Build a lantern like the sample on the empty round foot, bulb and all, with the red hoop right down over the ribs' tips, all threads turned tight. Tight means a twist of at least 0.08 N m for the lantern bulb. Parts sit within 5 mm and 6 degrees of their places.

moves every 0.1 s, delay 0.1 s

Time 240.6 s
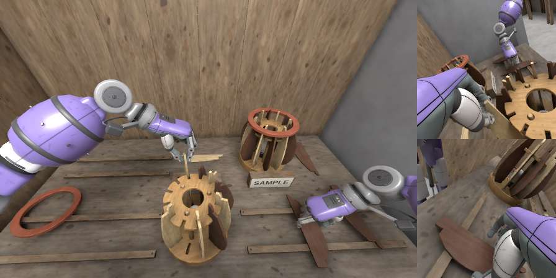C540 R579632298500600500400500498045t515506621i515588622m506544574r490540566e622545243 L481583324515598490404512475001t515463624i523446625m506447625r490457555e401559275

hold
hold
R500505500e499499504 L502500498
R500510500t500501499i500497496 L504500497
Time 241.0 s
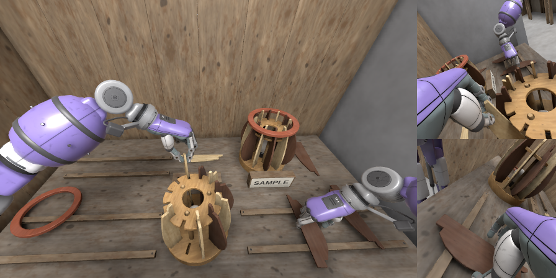C540 R579632298500600500400500498045t515506621i515588622m506544574r490540566e622545243 L482583324515598490404512476001t515463624i523446625m506447625r490457555e401560275

R500511501t500505492i500495493
R500511499t500505491i500496492 L501501500
R500506500t500505492i500496492 L500502500
Rt500503498i500498498 L500504500
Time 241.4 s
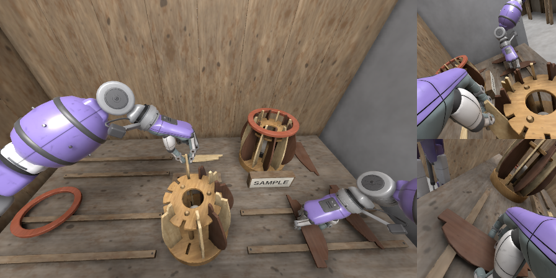C540 R579637298500600500400500498038t515510613i515583614m506544574r490540566e621547245 L483583323515598490404512476001t515463624i523446625m506447625r490457555e401560275

R500500500t500503502i500497502 L500505500
Rt500505502i501494503m500500497r500500497 L500505500
Rt500507501i501491501 L500503500
Rt500508500m500500497r500500497
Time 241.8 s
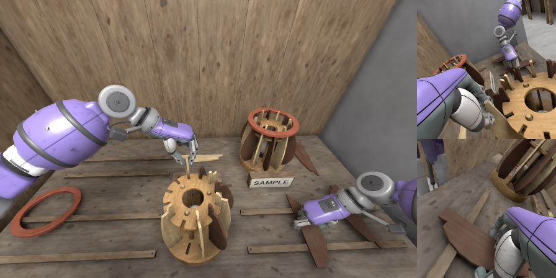C540 R579637298500600500400500498037t515511614i515582615m506544572r490540564e621547245 L483585323515598490404512476001t515463624i523446625m506447625r490457555e401561275

R500497500t500508499i500492498m500500497r500500497
R500494500m500500497
R500492500i501492498m500500497r500500497
R500492500m500500497r500501497
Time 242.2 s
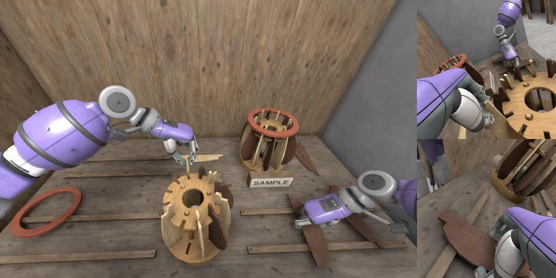C540 R579636298500600500400500498036t515512614i515582615m506544569r490540561e621546245 L483585323515598490404512476001t515463624i523446625m506447625r490457555e401561275

R500495500
Rm500500497r500501498
Lt499487496
Rt501508499m500501497r500501498
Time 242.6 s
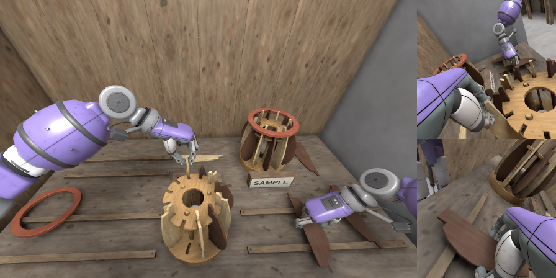C540 R579634298500600500400500498036t515512614i515581615m506544565r490542557e621545244 L483585323515598490404512476001t515463624i523446625m506447625r490457555e401561275

R500498500 L500500499501500500500e496497499
R500489500 L500502494504499500500
R498478501501498501500 L500503489506499500500
R490469501504492503500 L501503488506499500500
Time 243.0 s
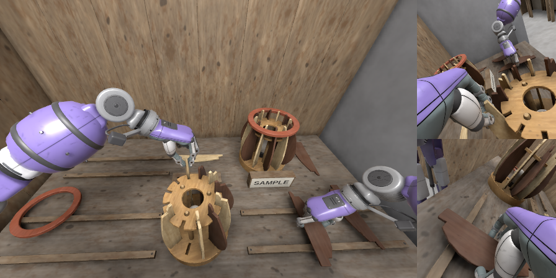C540 R579630298500600500400500498036t515512614i515582615m506545563r490542556e622544243 L483585321515599494404513475001t514463624i523446625m506447625r490457555e399560274

R482466502508485505500 L502503489506499500500
R477469503510479507500 L501505493
R474471504512476509500 L501506497501500500500t500490497i500505498m500505497
R472473504513476510500 L500504499t500497499i500502499m500502499
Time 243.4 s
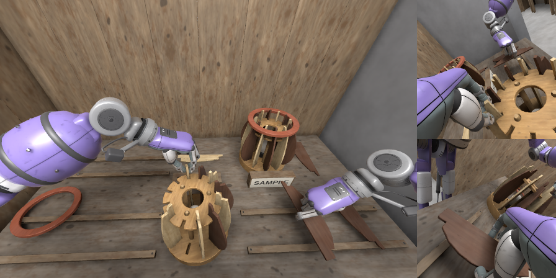C540 R570616300490599512404494473036t515512614i515582615m506545563r490542556e622541242 L483587318515599501404515475001t514463624i523446625m506447625r490457555e396561270

R472473504513476510500 Lt500501500i500499500m500499500
R471473504513477510500 L500501500t500501500i499499500
R472473505514478510500 Lt500502500i499498500m500498500
R472474505515478511500e496500513 L500499500t500502500i500497500m500498500
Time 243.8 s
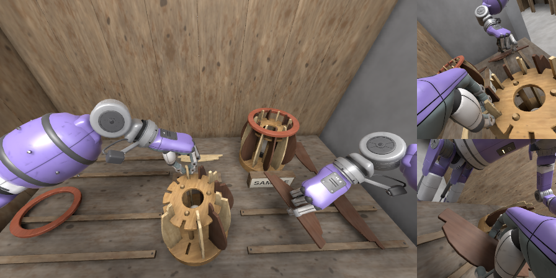C540 R557604302469592525421490439036t515512614i515582615m506545563r490542556e621542245 L483588318515599501404515475005t514464624i523444626m506445625r490457555e396561270

R473474505515478511500 L500496500t500506500i500494500m500493500r500501502
R472473505516478512500 L500486500t500504500r500501505
R472474505516479512500 L500476500t501500500i501498500m500497500r500503506
R471474505516480512500 L502467498499501499500t501502500i501496500m500496500r500502506
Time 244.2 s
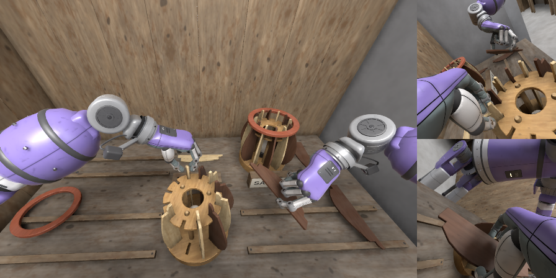C540 R544592304445578531447496415036t515512614i515582615m506545563r490542556e620543251 L483584318515599501404515475015t514469624i523439625m506439625r490458559e396560270

R472474506516481512500 L505463496497503496500r500501505
R473475506517482512500 L513457497493507490500r500500504
R474477505516484512500 L521453499491512486500i500499500
R479481504512488510500e493500513 L530452501491519483500
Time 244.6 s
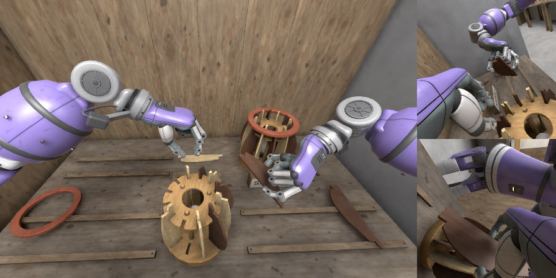C540 R532581307426561530470510405036t515512614i515582615m506545563r490542556e616545259 L486569316522597495404521479020t515470624i524436625m506436625r490460565e399556275

R487487504508492506500 L535457501491524482500
R494494502505496503500 L536467494492525482500
L534478486493523484500
L527489481495519488500
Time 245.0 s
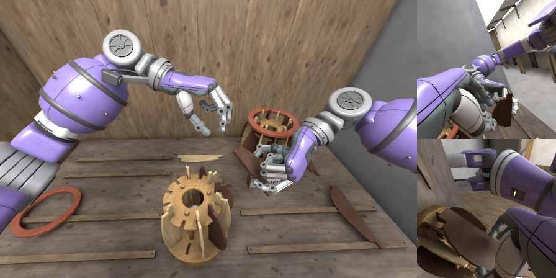C540 R525575308417549526482521404036t515512614i515582615m506545563r490542556e613545263 L503549314542585468412547510020t515471624i524435625m506436625r490460566e416556287

L517496483497512492500
L508499490498506496500
hold
L500501500
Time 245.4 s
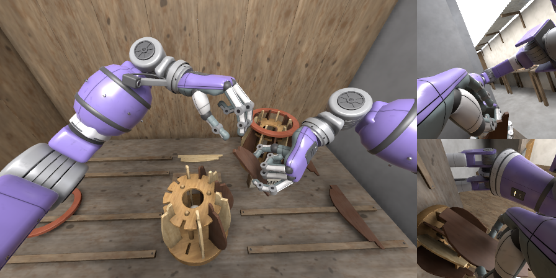C540 R525575308417548527482521404036t515512614i515582615m506545563r490542556e614545263 L510546308545579458420556521020t515471624i524435625m506436625r490460566e426559290

R500500500
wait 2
L503507498500501499500e499503499
L506514495499502498500e500508498
L507516494
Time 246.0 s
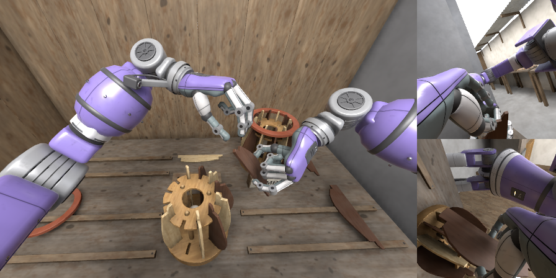C540 R525575308417549527482521404036t515512614i515582615m506545563r490542556e614545263 L510548307545579458421557522020t515471624i524435625m506436625r490460566e426559290

L506514493t500497500i500503500m500503500
L506514493t500495500i500505500m500505500
L505512495t500495500i500505500
L503507497t500495500i500505500m500505500
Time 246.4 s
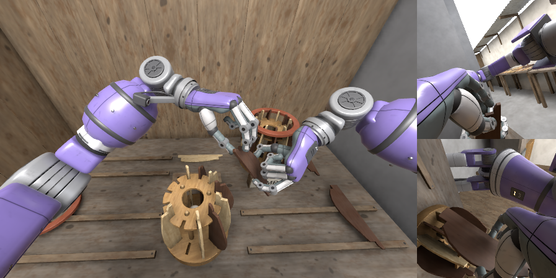C540 R525574308417549527482521404036t515512614i515582615m506545563r490542556e614545263 L513554304545578456421558522015t515468624i524438625m506438625r490460566e426564288

Lt500495500i500505500m500505500
Lt500495500i500505500m500505500
Lt500495500i500506500m500505500
Lt500499500i500503500m500501500
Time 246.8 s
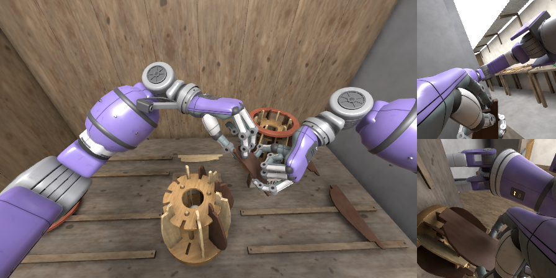C540 R525574308417549527482521404036t515512614i515582615m506545563r490542556e614545263 L514556303545578456421558522004t515463625i524444626m506444626r490460566e426565288

Rt500506499i500494499r500501500 Lt500493497i499503498m500503498
Rt500502500i500498500r500501500 Lt501487495i498504497m500505497r500500497
Rt500499501i500500501r500499500 Lt501484494i498506497m500506496
Rt500499503i500501503r500499500 Lr500500497
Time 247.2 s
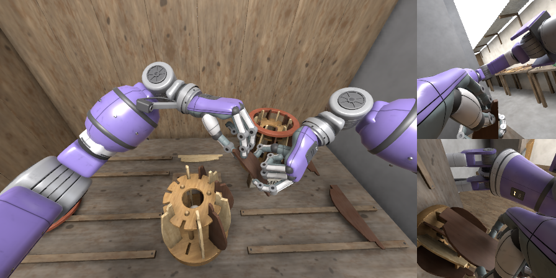C540 R525574308417549527482521404037t515512614i515582615m506545563r490543556e614545263 L514556303545578456421558522003t515463625i524445626m506445625r490460566e426565288

Rt500498504i500502504 Li499507498r500500497
Rt500499504i500502505 Lm499507497
Rt500498506i500503506 Lr500500497
Rt500498504m500499502r500500502
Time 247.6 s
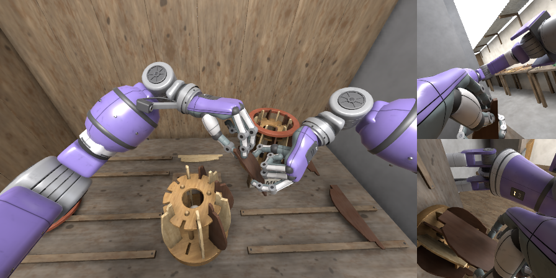C540 R525574308417549527482521404041t515509618i515585619m506545563r490542556e614545263 L514556303545578456421558522001t515461624i524445626m506445625r490460561e426565288

Ri500502502m500499506r500499505 Lr500499497
Rt500498501r500498506
Rm500500506r500498506
Rt500498500m500500506r500499505 Lt502486495m500506497r500499499
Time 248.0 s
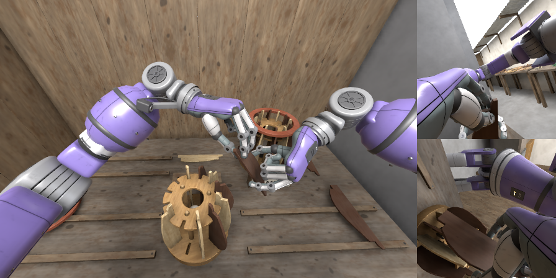C540 R525574308417549527482521404044t515507622i515588623m506544568r490541560e614545263 L514556303545578456421558522001t515461624i524445626m506445625r490459558e426565288

R502499499i500501500
R510494497m500500503r500500502
R519491495499501500500 L499499500500499500500r500499499
R528498496496505497500 L492497504500494500500
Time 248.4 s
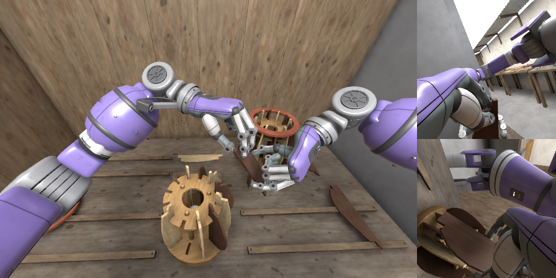C540 R527573307417549527482521404046t515505622i515588623m506544574r490540565e615545261 L514556303545578456421558522001t515461624i524445626m506445625r490458557e426565288

R533509499492509495500t500501498i500497496 L484496508499488500500
R538521503487515492500t500503497i500497498 L475494513498481501500
R542529506484520489500t500505501i500495500m500500499r500501499 L470493518497477501500
R544531508483522488500t500501498i500499497m500500501r500500501 L466495523496475502500
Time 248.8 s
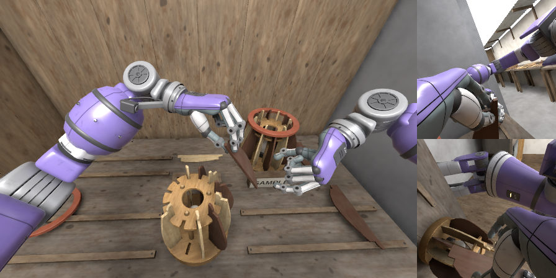C540 R542577307425558532469511406043t515507621i515586621m506544574r490540566e619542253 L507554307551578464418557507001t515461624i524445626m506445625r490457556e417565284

R545531509483523489500t499501497i500500497r500500501 L464499527495475504500e464490479
R546530510484523489500t498499497i500502498m500500501 L461504530493476506500e468487481
R547528510484524489500t500498501i500503502 L460510532491478507500e475488484
R549528510483525489500t501497503i500503503 L458518531488480508500
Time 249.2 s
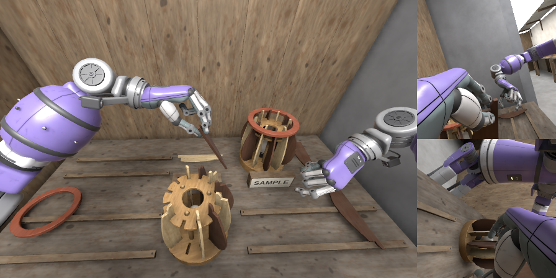C540 R563591311448577536439496420040t514509618i515585619m506544575r490540566e621541247 L492554319558579478419551472001t515461624i524445626m506445625r490457556e402562275

R548527508483524490500t501498502 L459523525486482509500
R548527506484523491500 L459529516484484509500
R549526504484523491500 L460532507482486508500
R549527501484523490500e498502506 L467532497482488507500
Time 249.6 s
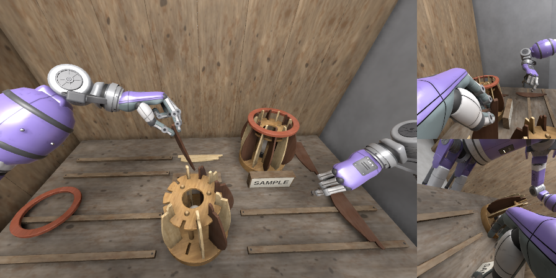C540 R585604314473592528414490450045t515506621i515588622m506544575r490540566e621542246 L473564330553581477426532440001t515461624i524445626m506445625r490457556e394558268

R549527499484522490500e497503508 L476530489484490506500
R546525496486519491500e496506508 L493522483490494504500
R542524493487516492500e495507508 L508515481495498502500
R533518494490513494500 L514509482
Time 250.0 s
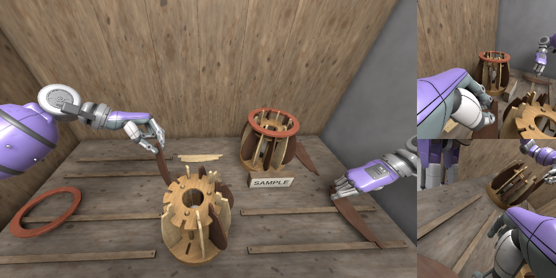C540 R607616313493599511402494483045t515506621i515588622m506544575r490540566e620545250 L463576326551579466435510425001t515461624i524445626m506445625r490457556e388558261

R522512496494508496500 L514508486
R511506498497504497500 L508503492
hold
hold
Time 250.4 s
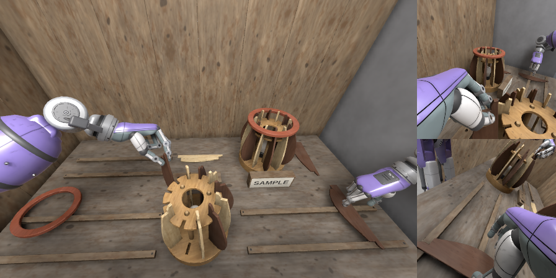C540 R618622310500600500400500497045t515506621i515588622m506544575r490540566e618547253 L468580320550579465435508425001t515461624i524445626m506445625r490457556e387559259

hold
R500510500 L504504497500500499500
R500521500 L507508493501501498500
R500524500 L505509494
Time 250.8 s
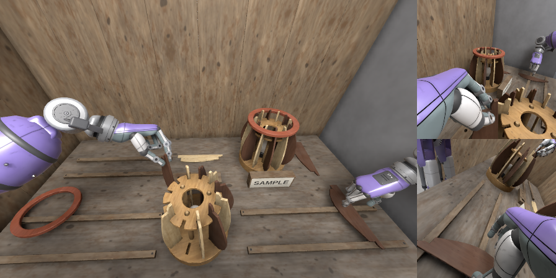C540 R618624310500600500400500497045t515506621i515588622m506544575r490540566e618548253 L469580319551579465435509425001t515461624i524445626m506445625r490457556e387560258

R500519500 L502507498500500499500
R500511500 L500504500
R500504500500499500500
R500500500
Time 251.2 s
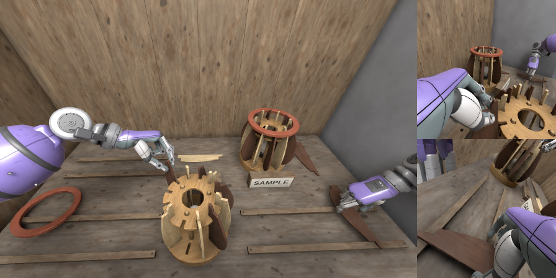C540 R618632310500600500400500497045t515506621i515588622m506544575r490540566e615552256 L470583318552578465435510425001t515461624i524445626m506445625r490457556e387561257

hold
R500500500
R500505500 L500501500
R500510500t500502498i500497496 L501501500t502487495i498508497
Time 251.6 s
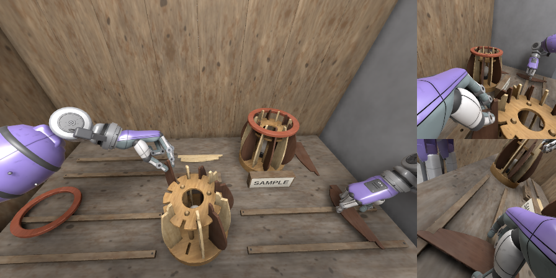C540 R618632310500600500400500496045t515506621i515588622m506544575r490540566e615552257 L470583318552578465435510425001t515461624i524445626m506445625r490457556e387561257

R500512500t500505491i500495492 L501503500
R500510500500501500500i500495492 L500504500
R500506500t500504492i500496492 L500505500
R500502500t500502499i500499501 L500505500
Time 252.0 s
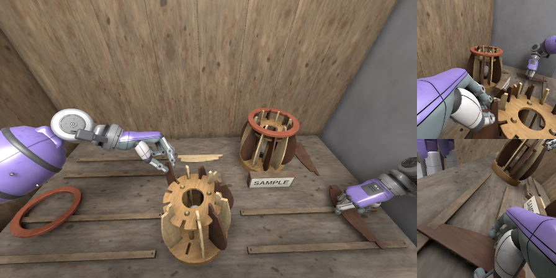C540 R618637310500600500400500497038t515511614i515583615m506544575r490540566e614555258 L470584318552578465434510425001t515461624i524445626m506445625r490457556e387562257

Rt500504502i500496502m500500498r500500499
Rt500506503i501493503m500500497r500500497
Rt500508501i501491499m500500497
Rt501508499m500500497r500500497 L500500500
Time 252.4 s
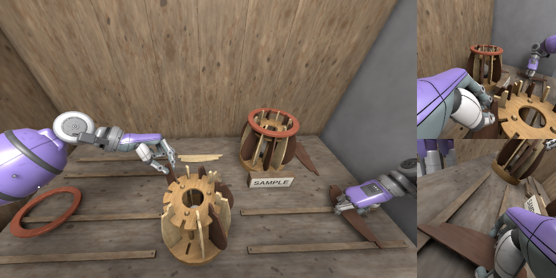C540 R618637310500600500400500497036t515512614i515582615m506544573r490540565e614556258 L470586318552578465434511425001t515461624i524445626m506445625r490457556e387562257

R500498501i501492498m500500497r500500497
R500494501m500500497r500500497
R500492500m500500497r500500497
R500492499
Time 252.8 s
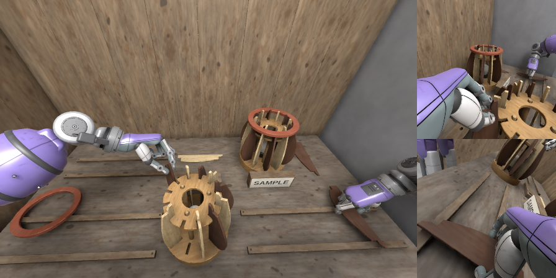C540 R618636311500600500400500497036t516512614i515582615m506544569r490540561e614555258 L470586318552578465434510425001t515461624i524445626m506445625r490457556e387562257

R500495500m500500497r500501497
hold
R500500500m500500497
Rm500500497r500501499
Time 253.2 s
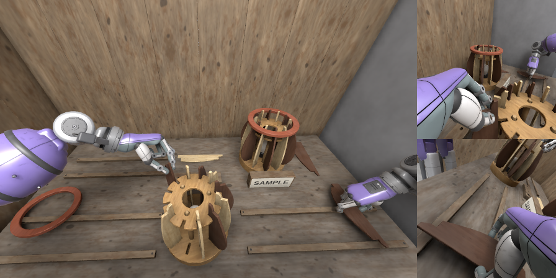C540 R618634311500600500400500497036t516512613i515582615m506544566r490541558e615554257 L470586318552578465434510425001t515461624i524445626m506445625r490457556e387562257

R500498500 L501500499501500501500
R499489500m500501499r499501499 L504501495503500503500e497494499
R497477500499501501500 L508501492504500505500
R486470498496504502500 L509502491505500506500
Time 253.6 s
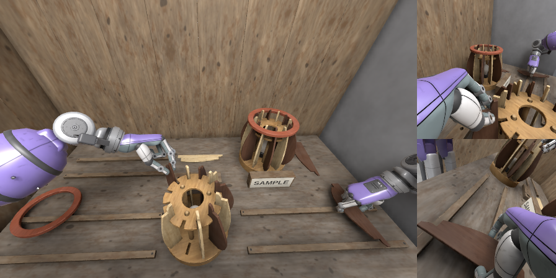C540 R618633310500600500400500497036t516512613i515582615m506544563r490542557e616552256 L471586317551579466434511425001t515461624i524445626m506445625r490457556e387561256

R473467497492507504500 L509503491505500505500
R462467498489509505500 L506504494503500503500
R456469498487511505500e505487494 L502506497502500501500t501490497i499506498m500504498
R453470499487512504500 Lt500497499i500502499m500501499
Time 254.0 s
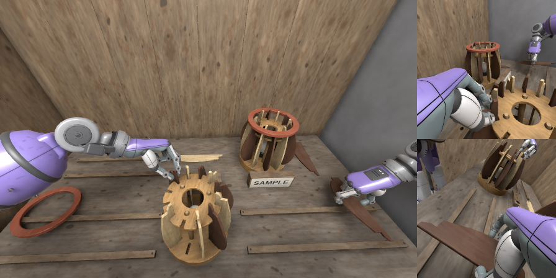C540 R607618309495599489400496507036t516512613i515582615m506545563r489542556e619546251 L474587314545585472434511426001t515462624i524445626m506445625r490457556e386560256

R453470500487512502500 L500501500t500501500i500499500m500499500
R453470500488511501500 Lt500501500i500499500m500499500
R451471501490512501500 Lt500502500i499498500m500498500
R451475500492513501500 L500499500t500502500i500498500m500498500
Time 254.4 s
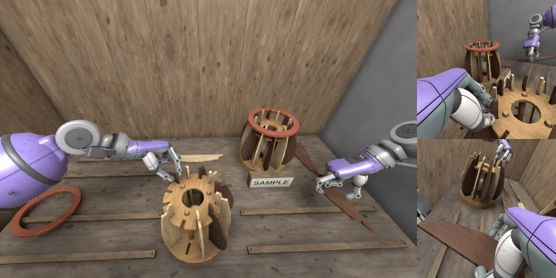C540 R586604308489595472403496525036t516512613i515582615m506545563r489542556e620542249 L474588313545585473434511426005t515463624i524444626m506444625r490457556e386560256

R451478498494513502500 L499496501t500505500i500494500m500495500r500501502
R451482496496512503500 L497487503t500504500m500495500r500501505
R456488495497511503500 L495479506t500502500i500498500m500498500r500502506
R466493495498509503500 L497474509503504502500t500503500i500497500m500496500r500502506
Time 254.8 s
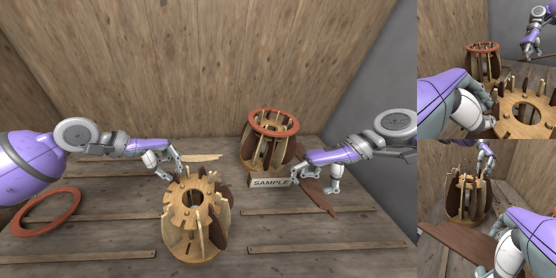C540 R564594307481592466410497543036t516512613i515582615m506545563r489542556e621540248 L474586314545585473433511426013t515467624i524439626m507439625r490458558e386560256

R476496496499506503500 L502473511507509503500m500497500r500501505
R488498498500503502500 L512478512511516505500
L519484512516522506500r500500502
L523486511519525507500t500501500r500500501
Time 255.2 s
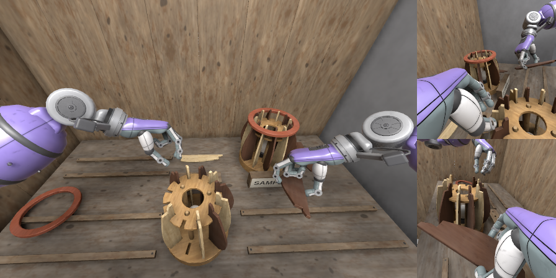C540 R553592306475591467414496551036t516512613i515582615m506545563r489542556e621540248 L475575318537590476424515437019t515470624i524436626m507436625r490460565e390557264

L523487510519525507500e525491530
L523488507519526507500
L521490504519526506500
L521491502520526506500
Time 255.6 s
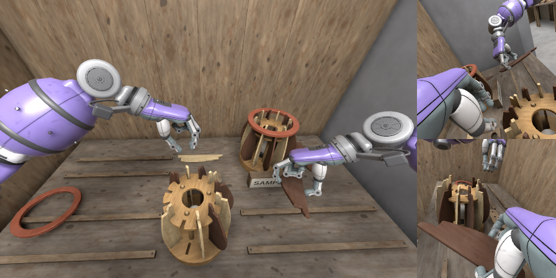C540 R553592306475591467414495551036t516512613i515582615m506545563r489542556e621540247 L484570323521597492405518476020t515471624i524436626m507436625r490460566e401554277

L520491500520526505500
L520492497519526504500
L519494496519525504500
L519495494519527504500
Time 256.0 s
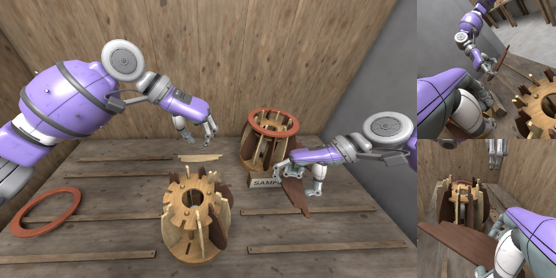C540 R553592306475591467414495551036t516512613i515582615m506545563r489542556e621540247 L493566324515598514403512519020t515471624i524436626m507436625r490460566e410552285

L518496492519527503500
L518498490519527503500
L517499488518527502500e511495507
L517500486517527502500
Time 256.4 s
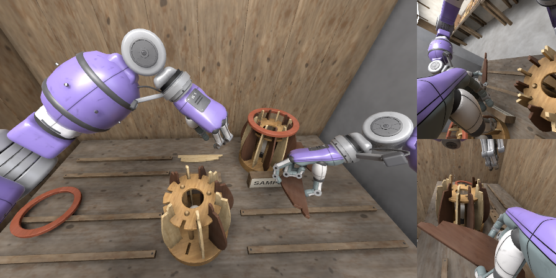C540 R553592306475591467414495551036t516512613i515582615m506545563r489542556e621540247 L501564322520591536419495558020t515471624i524436626m507436625r490460566e417550289

R500500500 L517501486517527501500
L518502484518527501500
L517504483518527501500
L517505482517528500500
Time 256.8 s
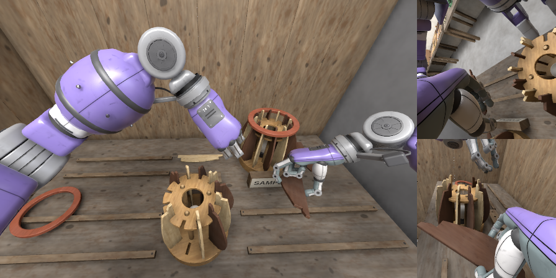C540 R553592306475591467414495551036t516512613i515582615m506545563r489542556e621540247 L510564316535580548449474582020t515471624i524436626m507436625r490460566e422549291

L517507481517528500500
L517509480517528499500
L517510479517528499500
L517511479517528499500
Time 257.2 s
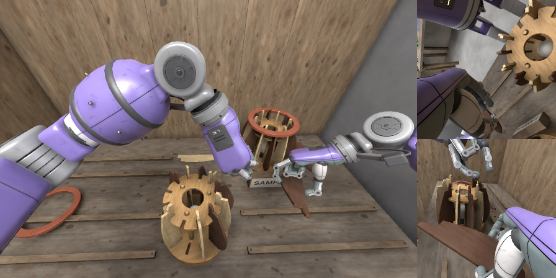C540 R553592306475591467414495551036t516512613i515582615m506545563r489542556e621540247 L518567307557567548486451586020t515471624i524436626m507436625r490460566e426552292

L518512478517528499500
L519514477517528498500
L518515477516527498500e509505501
Re500495501 L518515477515527498500
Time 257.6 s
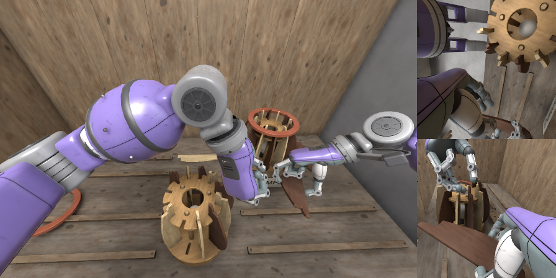C540 R553592306475591467414495551036t516512613i515582615m506545563r489542556e621540247 L526571299574556538515432572020t515471624i524436626m507436625r490460566e431555293

L517513480514524498500
L513510485510518498500
L509507489507512499500
L503504495503505500500
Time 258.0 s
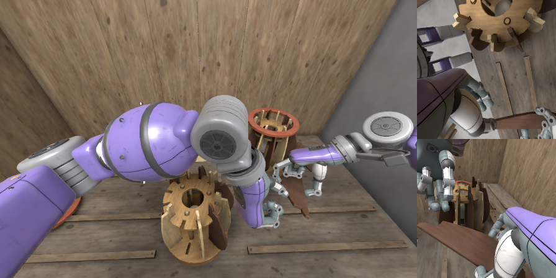C540 R553592306475591467414495551036t516512613i515582615m506545563r489542556e621539248 L534577288587547516536418543020t515471624i524436626m507436625r490460566e435557293

L501501499501502500500
hold
hold
L506503502500499500500
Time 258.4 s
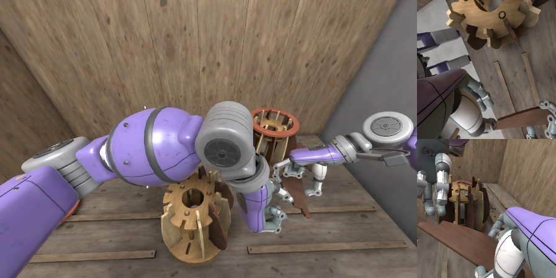C540 R553592306475591467414495551036t516512613i515582615m506545563r489542556e621539248 L535578286588546513538416539020t515471624i524436626m507436625r490460566e436557293

L513506504501499500500
L517507504
L517506504t500498500i500504500m500503500
L515506503t500495500i500506500m500505500
